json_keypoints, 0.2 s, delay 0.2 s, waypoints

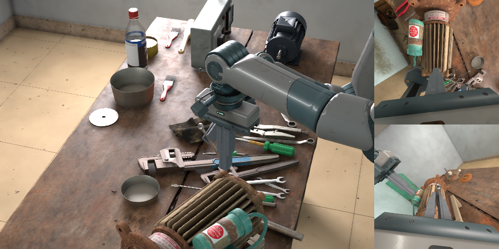R 607 -280 333, 84 51 -21, 21 -65 -73, 9. L 645 -142 374, 0 0 -100, 48 -88 0, 0. Camera 1167 724 1284, -35 -70 -62, -89 46 -2
{"right": {"points": [506.1, -340.4, 358.3, 603.6, -270.4, 343.5, 609.5, -289.0, 322.4]}, "left": {"points": [645.3, -142.4, 494.3, 650.2, -150.8, 374.3, 640.7, -133.2, 374.3]}}

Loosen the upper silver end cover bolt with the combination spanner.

{"right": {"points": [495.0, -306.3, 384.8, 594.7, -244.9, 356.5, 600.6, -262.4, 347.0]}, "left": {"points": [645.9, -141.4, 494.4, 650.4, -150.7, 374.4, 640.5, -132.8, 374.4]}}
